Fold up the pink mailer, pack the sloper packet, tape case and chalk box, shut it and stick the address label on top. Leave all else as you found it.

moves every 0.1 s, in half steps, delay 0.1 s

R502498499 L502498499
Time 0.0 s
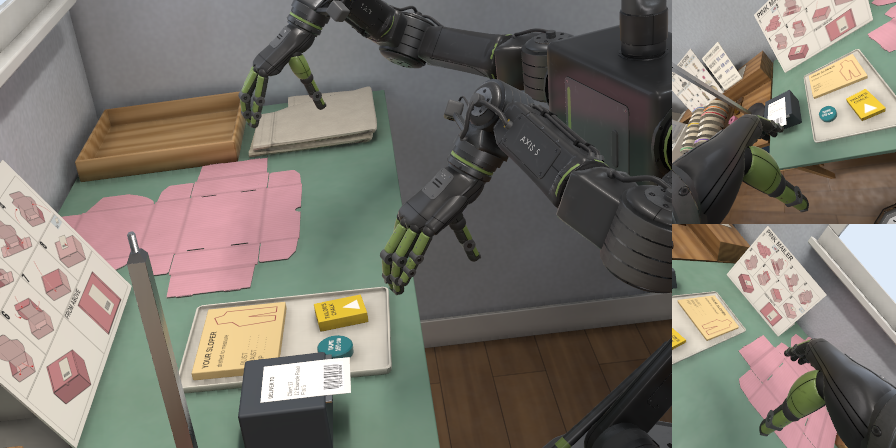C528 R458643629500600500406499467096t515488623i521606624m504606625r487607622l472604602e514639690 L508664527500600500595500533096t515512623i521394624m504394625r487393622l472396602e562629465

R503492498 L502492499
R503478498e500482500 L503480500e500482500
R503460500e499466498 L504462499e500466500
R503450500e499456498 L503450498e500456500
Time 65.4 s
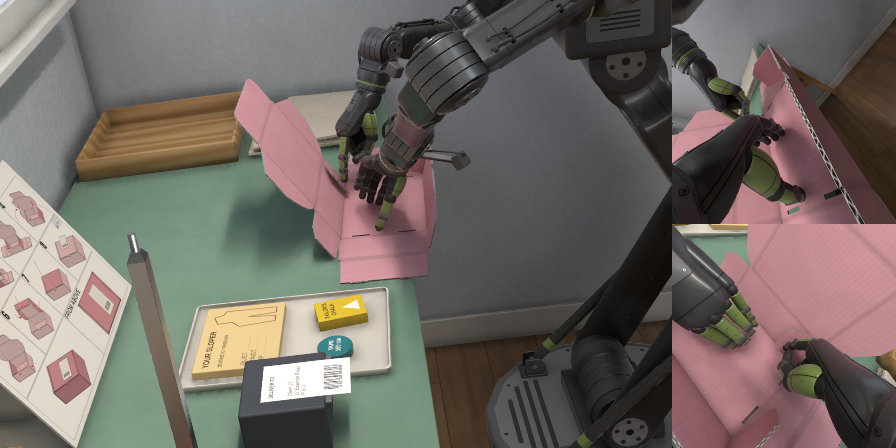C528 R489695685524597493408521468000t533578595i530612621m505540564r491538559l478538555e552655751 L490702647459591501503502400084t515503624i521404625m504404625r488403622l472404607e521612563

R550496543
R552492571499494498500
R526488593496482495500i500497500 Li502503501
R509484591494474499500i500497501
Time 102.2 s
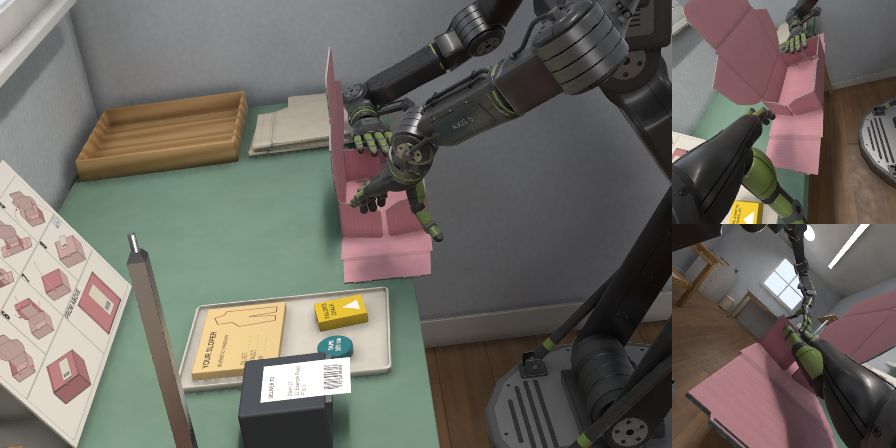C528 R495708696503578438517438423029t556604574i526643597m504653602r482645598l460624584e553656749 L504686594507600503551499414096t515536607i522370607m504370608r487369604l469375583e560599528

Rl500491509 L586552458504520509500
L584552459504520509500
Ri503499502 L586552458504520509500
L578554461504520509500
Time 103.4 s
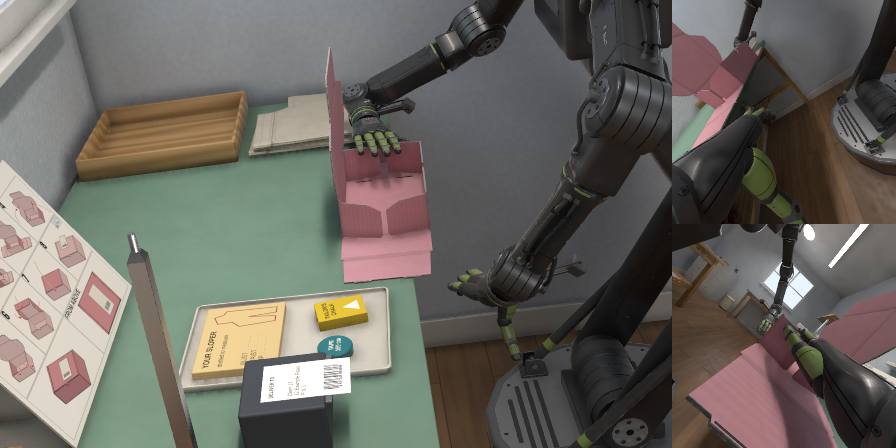C528 R495708696503578438517438423029t556604574i527643597m504653602r482645598l460622586e553657749 L529726580492598517523519404096t515536606i522370607m504370608r487369604l469375583e571621529

Ri501497503 L459462509497498502500e502492496
L484428509495498504500e520456480
Ri501497503 L494418512496496508500e527446477
Ri501497503l500492508 L488422517497496512500
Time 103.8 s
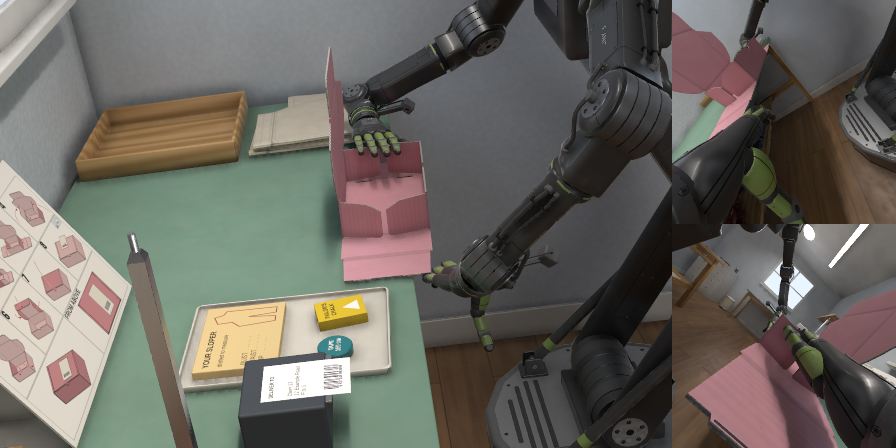C528 R495708696503578438517438423028t556604574i527642598m504653602r482645598l460622585e553657749 L521719582491598515523517404096t515536606i522370607m504370608r487369604l469375584e572619528

L474428522496498511500
Rl501493507 L456428528494502509500
Ri501499502 L451434535496506508500
Ri500500501 L453438538495510506500
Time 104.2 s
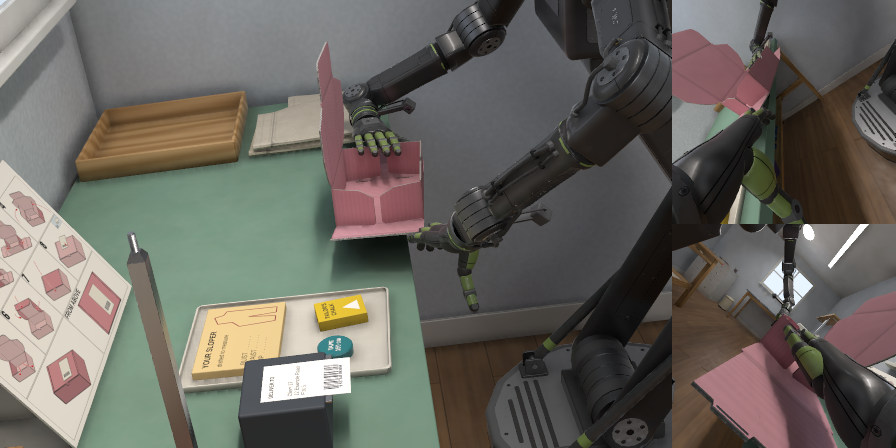C528 R495708696503578438517438423028t556604574i527640600m504653602r482645598l460622586e553657749 L515703586483598512523515404096t515536606i522370607m504370608r488369605l469375584e574611525

Rl501494507 L463442531495514504500
Ri500502498 L472442519496516501500
Ri500503497 L477444513496516501500
Ri499503497 L478446514496516498500
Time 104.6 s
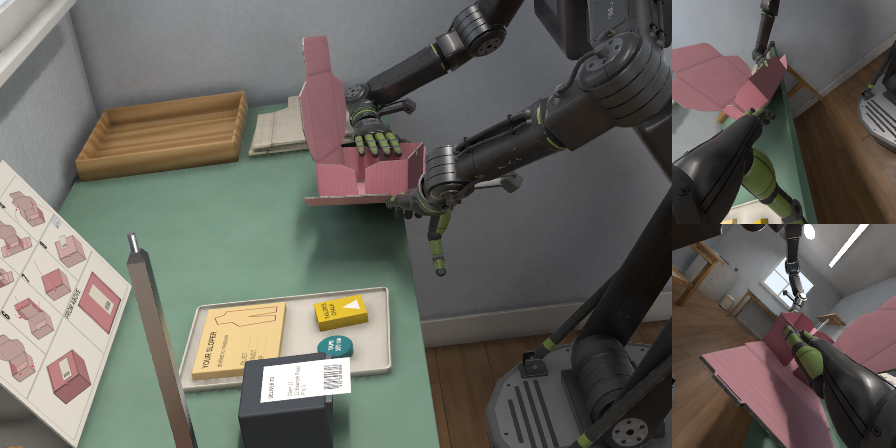C528 R495709697503578438517439423028t556604574i528641600m504653602r482645598l460621586e553657749 L507691591481598510513512402096t515536606i522370607m504370608r488370605l469375584e570608526

Rl501495505 L477454530495516496500r499499499e468494507
L480466543496516495500e457502513
Rl501497504 L488480534498512497500e466502511
Lr500499499
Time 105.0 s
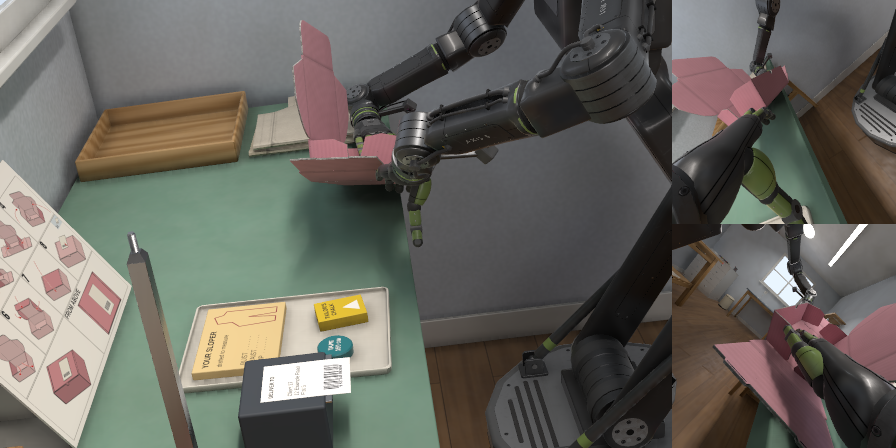C528 R495710697503579438516439423029t556604574i527644597m504653602r482645598l461619589e553657749 L503681597484598508501509400096t515536606i522370607m504370608r487369605l469375584e564608527

Rl500498503
Rl500495505
Rl500497503
Lr500501501
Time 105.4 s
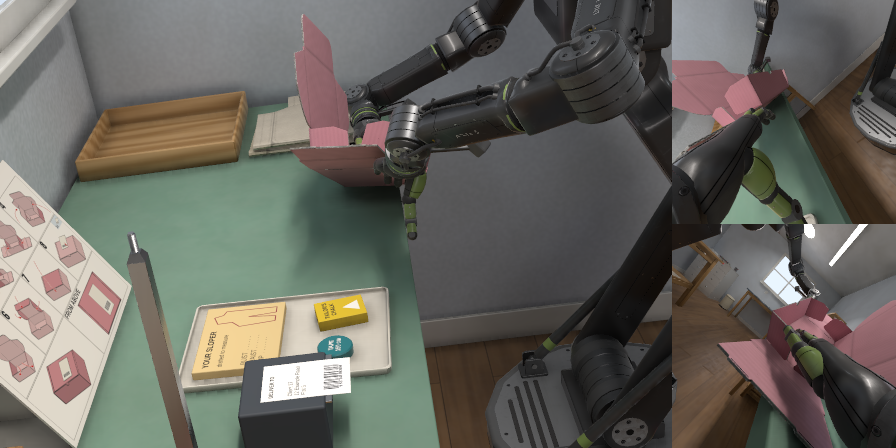C528 R495710697503579438516439423029t556604574i527644597m504653602r482645598l461621588e553657749 L502680599485599508499508400096t515536606i522370607m504370608r487369604l469375583e562608528

Rl500497502 L501504502502496499500
Rl500498502 L503514500505488496500
L504522499507482492500
Rl500500501 L504524499508480491500
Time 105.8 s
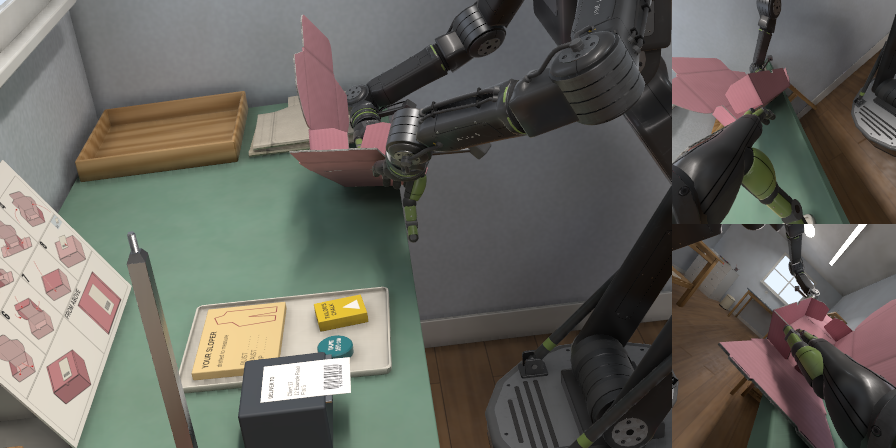C528 R495710696504579439516439422029t556604574i527644597m504653602r482645598l461620588e553657749 L502682599486599509503510401096t515536606i522370607m504370608r487370605l469375583e563608528

Rl500499501 L504532499510480490500
Rl501499501 L506548498516478488500
Rl501497503 L509560496520476487500
L511564494522476489500
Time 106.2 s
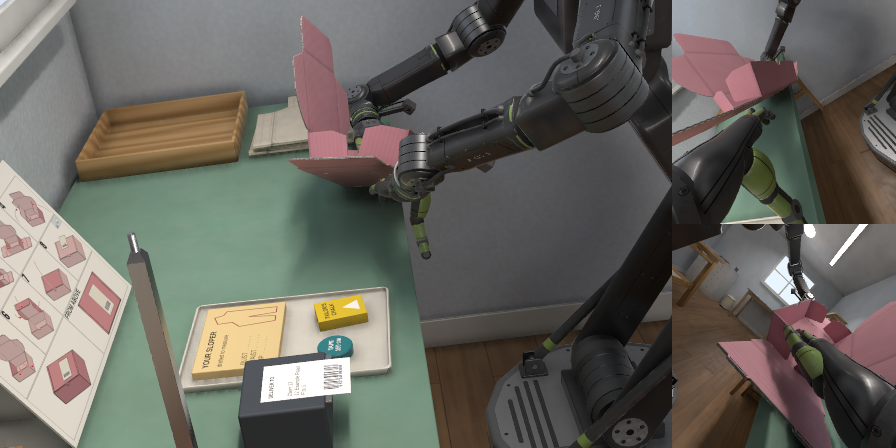C528 R495710696503579439517439422029t556604574i527644597m504653602r482645598l461623585e553657749 L503689599492598516519517403096t515536606i522370607m504370608r487370605l469375583e563611528

L512564496521476492500
Rl499498501 L513562500522476493500
L514558505522476496500
L517552510520478500500e536560515
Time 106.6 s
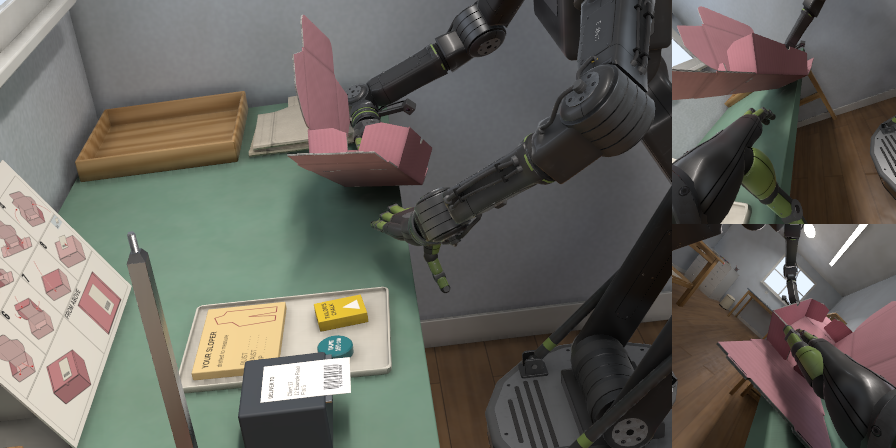C528 R495710696503579439517439422029t556604574i527644597m504653602r482645598l461623585e553657749 L505703599495595532538531413096t515536606i522370607m504370608r487370605l469375583e566621530

Rl499498501 L520542510518478504500e549558515
Rl499498500 L522530513518478507500e556552515
L524520512515480506500e556542515
Rl500498500 L527514509511484504500e555534513
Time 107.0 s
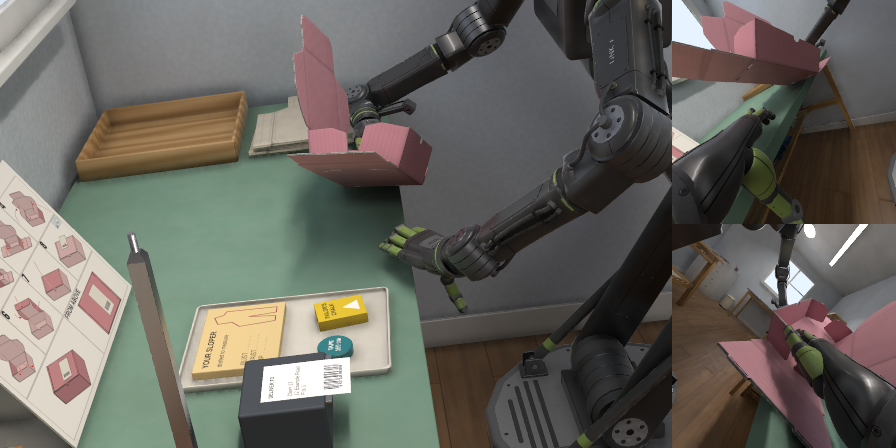C528 R495710696503579439517439422029t556604574i527644597m504653602r482645598l460623585e553657749 L508712601487589544551544426096t515536606i522370607m504370608r487370605l469375583e576633533

Rl500499499 L531508504507490502500e550522510
Rl501499499 L533504500e541512504
Rl501498500 L540500490496502501500e534492495
Rl501498501 L557496482486508498500e531468481
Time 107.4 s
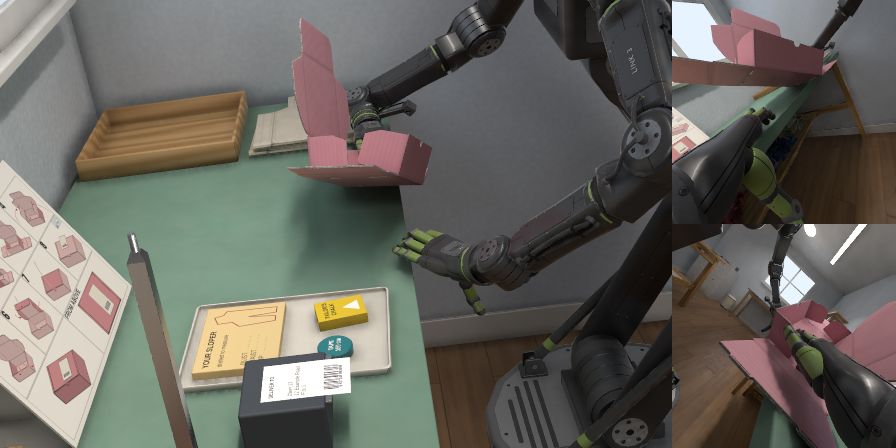C528 R496711696504579439516440422029t556604574i527644597m504653602r482645598l460623583e553657749 L514714602482586548556549434096t515536606i522370607m504370608r487370605l469375583e586638535

L562484473479512496500e527448472
Rl500499502 L556472468478514497500e521438469
L549464465480516497500e515432471
L548462464483516498500e512430473
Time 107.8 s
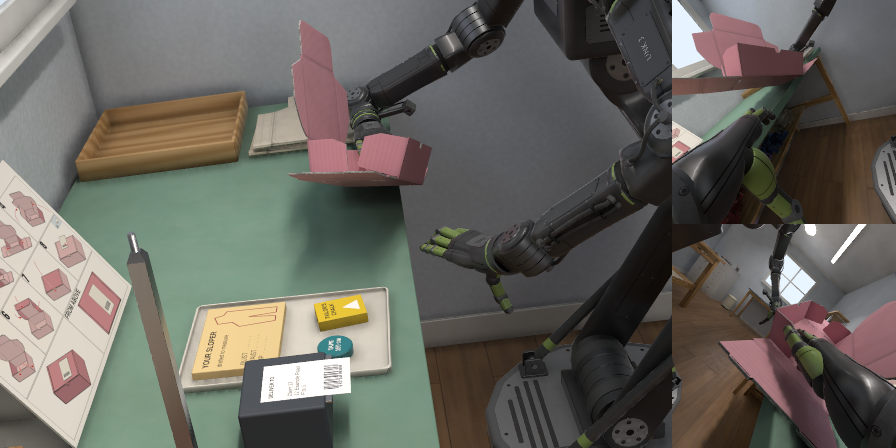C528 R496711696505580440516440422029t556604574i527644597m504653602r482645598l460622583e553657749 L526712596486592537552539424096t515536606i522370607m504370608r487370605l469375583e592628530

Rl500499503 L538468474486514498500e508444481
L518484491e501474492
Rl500498503 Le499494498
Rl500498503 L500500500
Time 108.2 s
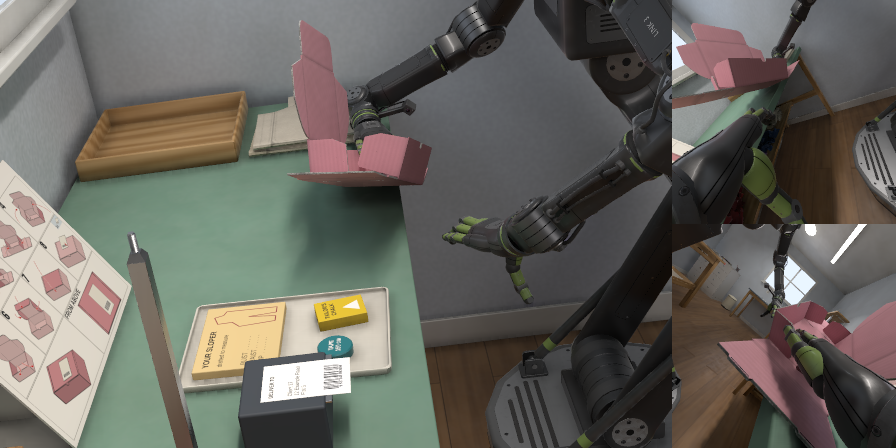C528 R496710696505580440516440422029t556604574i527644597m504653602r482645598l460624583e553657749 L534706590490595529545530416096t515536606i522370607m504370608r487370605l469375583e594617526

hold
Rl500497504 L482494489496504501500
Rl501497504 L449484469490508503500
L425480454485512504500
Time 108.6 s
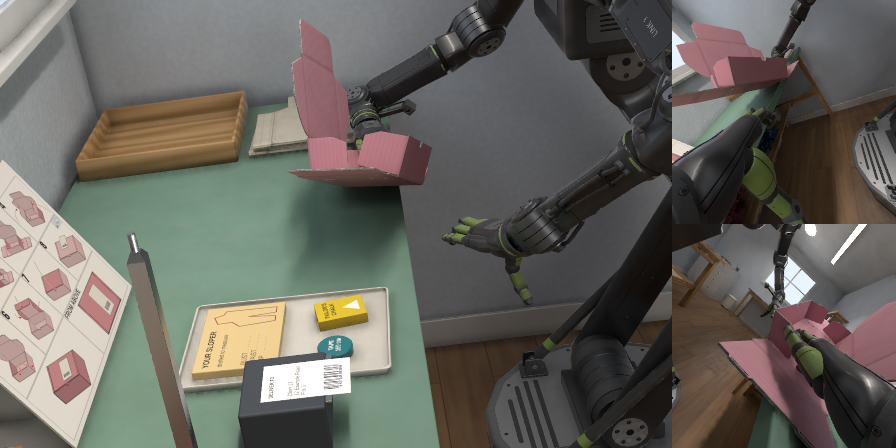C528 R496710696504580440516440422029t556604574i527644597m504653602r482645598l459624583e553657749 L533706589491595528544530415096t515536606i522370607m504370608r487370605l469375583e593617526

Rl501497504 L417480450484514502500
R502496496501500494500 L415480454483516500500
R502482489503498490500l500496505 L414484462481516502500
R498468481506504488500 L410490478479518506500e443542521
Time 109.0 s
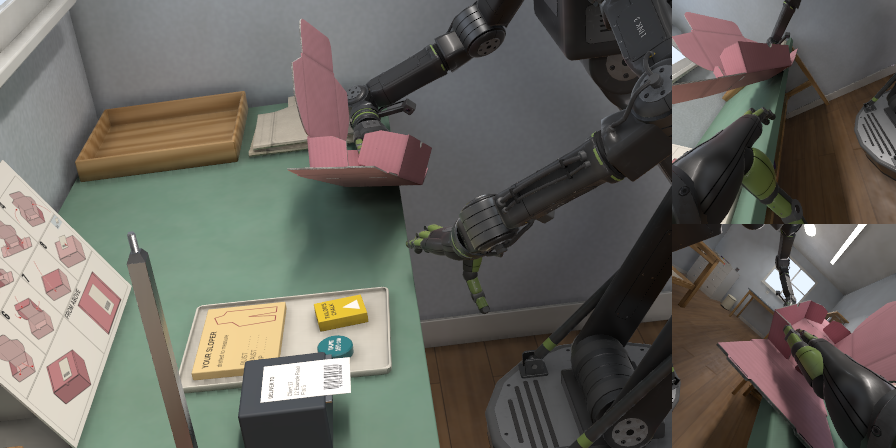C528 R496710696505579440516440422029t556604574i527644597m504653602r482645598l460623585e553657749 L516702579491598518534520408096t515536606i522370607m504370608r487370605l469375583e585620527

R496456475507518492500 L405496494478522507500e429548529
R499458476513524498500 L424496502482518506500
R503468480523522500500l500502498 L465494504
R504474482528520501500l500503497
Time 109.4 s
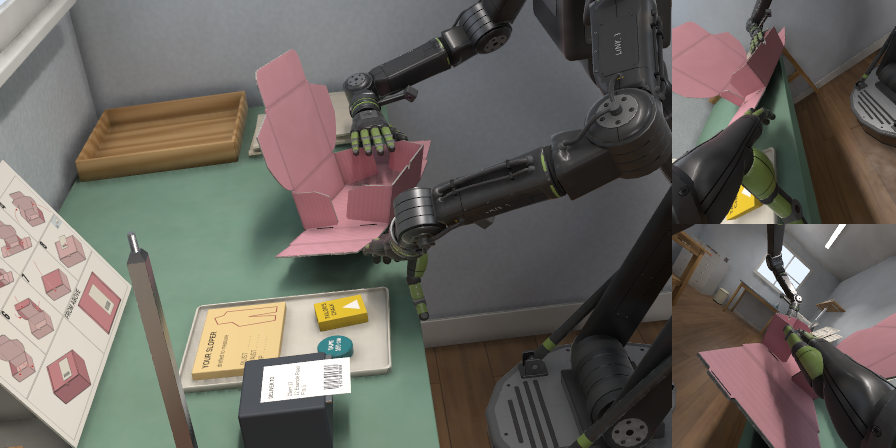C528 R495703691504583445505445417029t556604574i527644597m504653602r482645598l460620589e558656754 L497702575490599505520507402096t515536606i522370607m504370608r487370605l469375584e572629532

R504478482530518500500l500503497 L504498502
R501480482530518497500
R500484480530516497500
R501490482530514497500l500501499 L500498500
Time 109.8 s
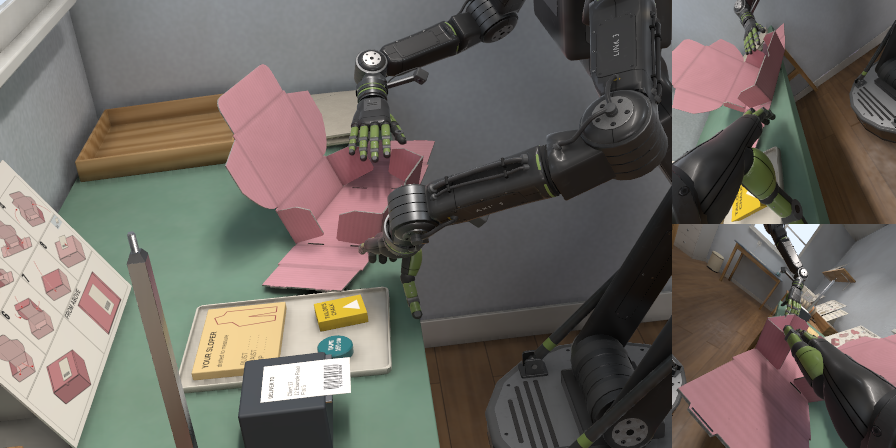C528 R495699688498594465492465407029t556604574i527644597m504653602r482645598l460623585e561653760 L496701576489599505519507402096t515536606i522370607m504370608r487370605l469375583e571629532

R504494485532514496500l500500499
R505496484534514495500l500499500
R504498482534512495500
R504506482532510493500
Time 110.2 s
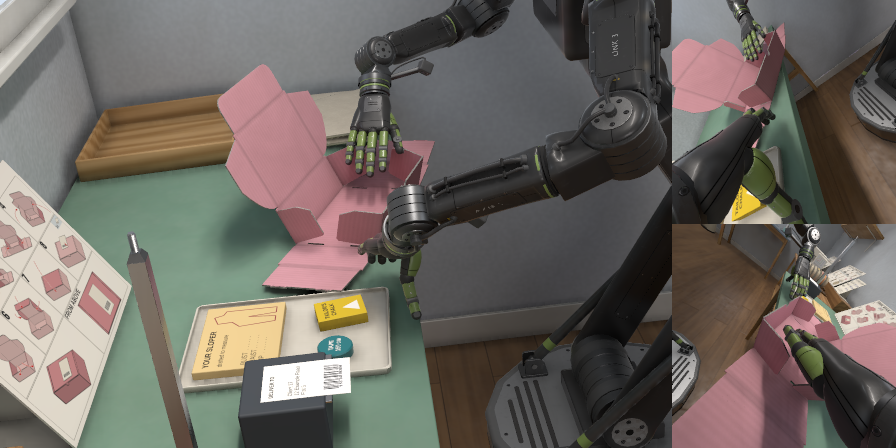C528 R495698685499599489481489402029t556604574i527644597m504653602r482645598l460623585e556650761 L496701575489599505519507402096t515536606i522370607m504370608r487370605l469375583e571629532

R502520483532508493500
R500534487526506495500l500501500
R501544494
R503538500503500500500
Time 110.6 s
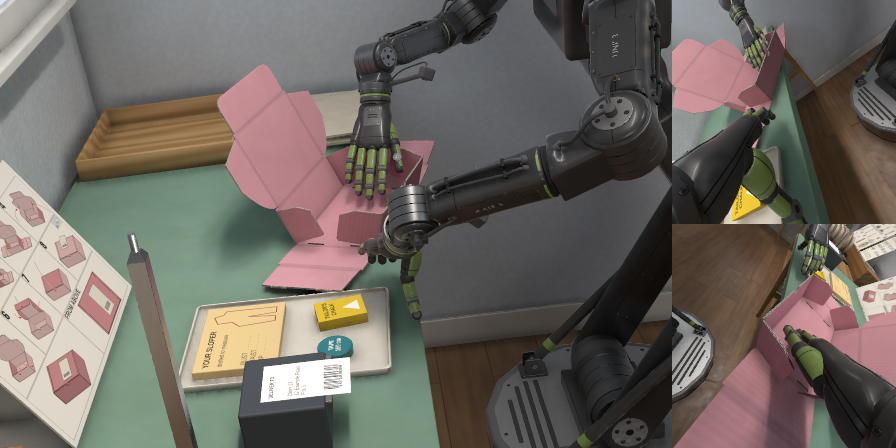C528 R495702682503599512475513404029t556604574i527644597m504653602r482645598l460623585e549651754 L496701575489599505519507402096t515536606i522370607m504370608r487370605l469375583e571629532

R502520503
Rl500501499
R504508502m500496505
hold
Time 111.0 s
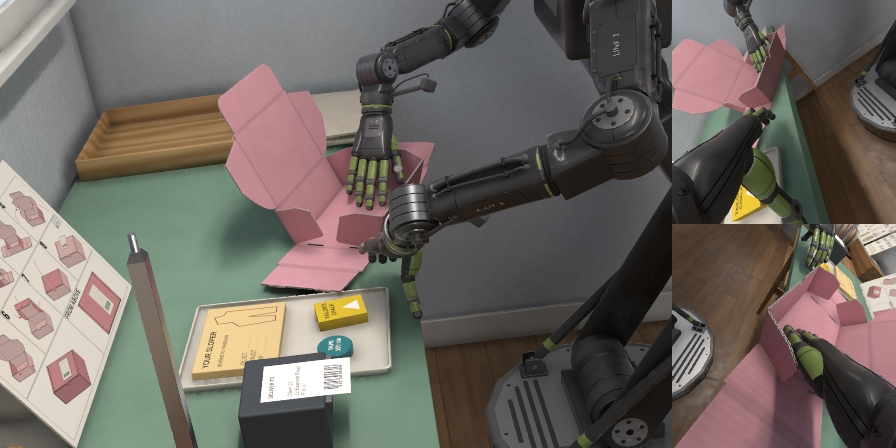C528 R495706681502599512475512404031t556604574i527644597m504657598r482645598l460623585e550653753 L496701576489599504519507402096t515536606i522370607m504370608r487370605l469375583e571629532

R503492498509504496500m500495506 L524496505
R504466489516510495500m500494507 L566492510502496499500
R518456494521514494500m500494507 L595490516505492496500
R543466510521518492500m499497503 L604492519506492495500
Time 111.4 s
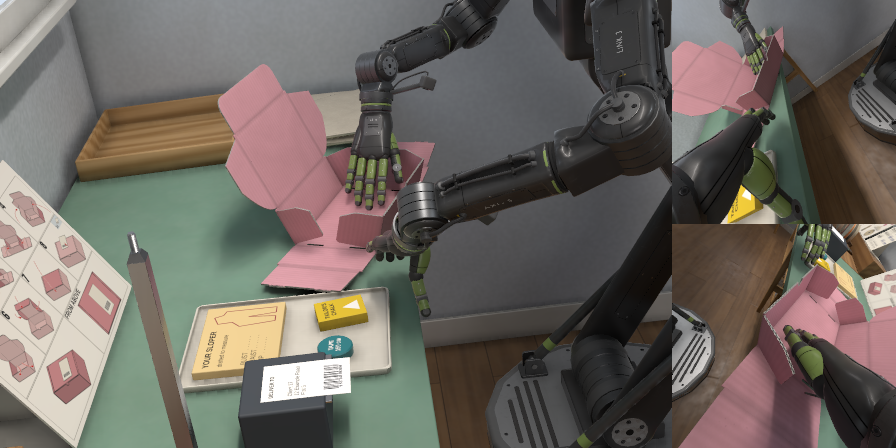C528 R495704681504599515472516405029t556604574i527644597m505653602r482645598l460624584e548652752 L502701576489599505521507402096t515536606i522370607m504370608r487370605l469375583e576626530

R550484533517512492500m500501498 L602498526505492494500
R532494549508500497500m500503497 L600508532505494494500
R512498559502490499500 L596514538505494494500
R501500562500482500500t499500500 L596516538507494492500
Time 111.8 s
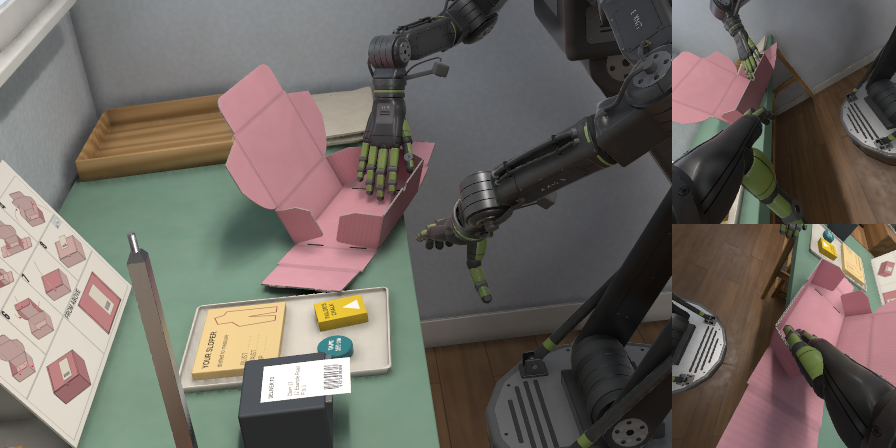C528 R503699686509596526466527410029t556604574i527644597m504652603r482645598l460624584e550650756 L524701581493599508527510404096t515536606i522370607m504370608r487370605l469375583e585612525

R497500562500478500500t500500501 L573510527506494495500
R497498562500478500500t499500500 L537504512
R497498560500478500500
R498498557500478500500t501500500
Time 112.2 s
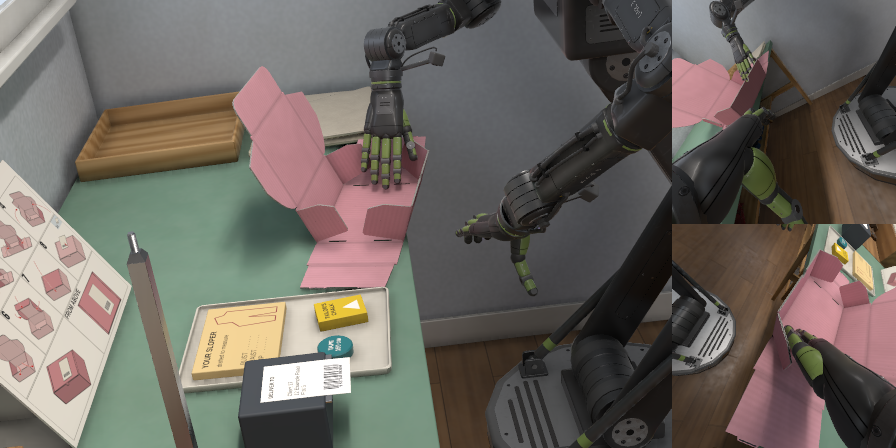C528 R503699699505596527479528406029t555604574i527644597m505653602r482645598l460624584e553645764 L539704587496599511531512406096t515536606i522370607m504370608r487370605l469375583e587606524

R499498551500480500500t499500500
R500498540500486500500
R499498516500490500500t501500500
R498496484
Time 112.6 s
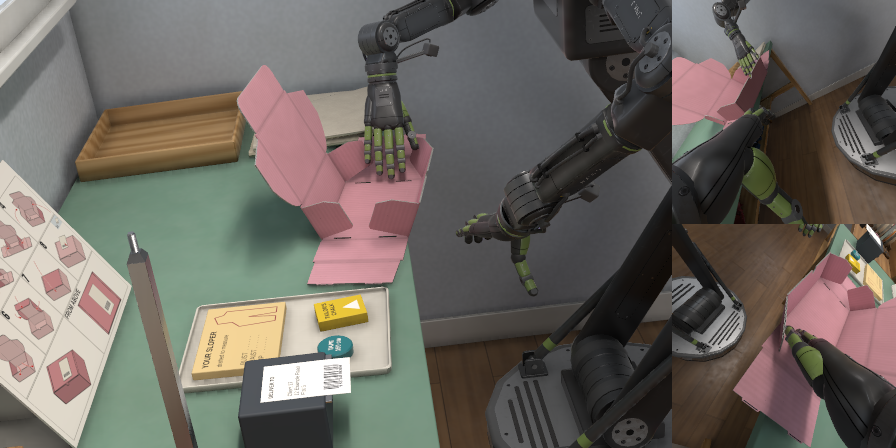C528 R502699710501596527493527404029t553604574i527644597m505653602r482645598l460624584e556640770 L539704587496599511531512406096t515536606i522370607m504370608r487370605l469375583e587607524

R500496470
R501496482
hold
Rt501500500
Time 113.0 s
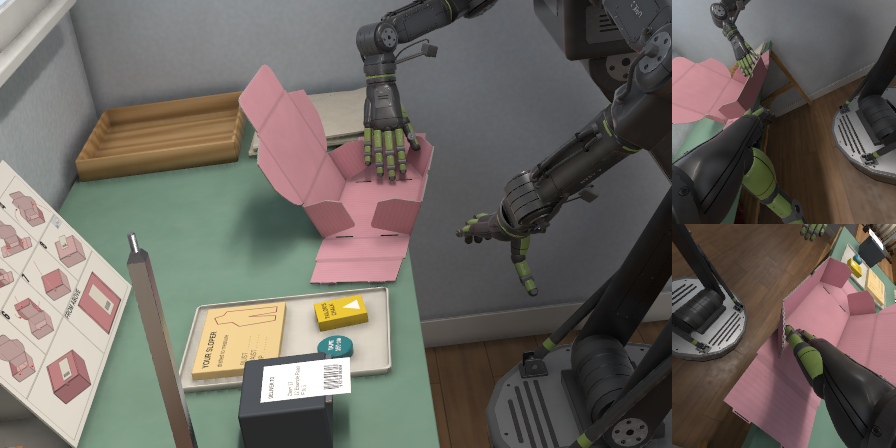C528 R502699706501596528495528404029t556604574i527644597m505653602r482645598l460624584e554641767 L538704587496599511531512406096t515536606i522370607m504370608r487370605l469375583e587607524

hold
hold
Rt497501500
R504500502t496501500 L504498502
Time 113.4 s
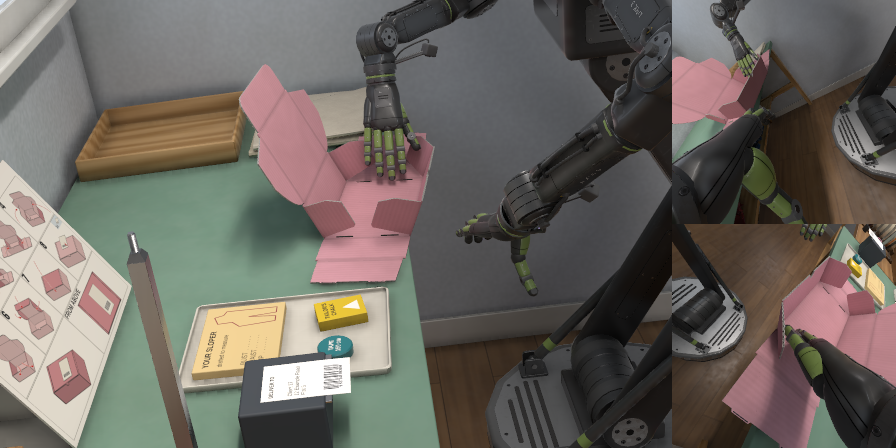C528 R502699706501596528495528404030t557604574i527644597m505653602r482645598l460624584e554641767 L539704587496599511531512406096t515536606i522370607m504370608r487370605l469375583e587607524

Rt497501500
Rt501499500
L501498502
R501498502
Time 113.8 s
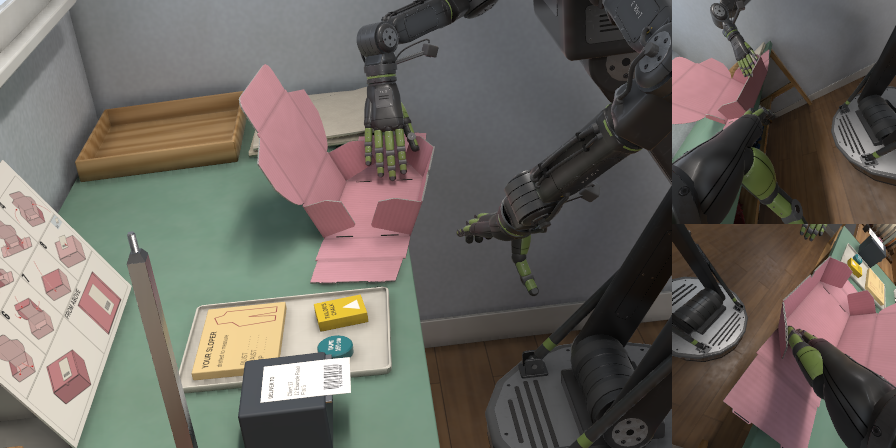C528 R502699706501596528495528404028t553605574i527644597m505653602r482645598l460624584e554641768 L539704587496599511531512406096t515536606i522370607m504370608r487370605l469375583e587606524

Rt500500501
Rt501500500
Rt500500501
R499502498497500500500t501500500 L487480500497502502500t500492508i499512510m500512510r500512510l503509510
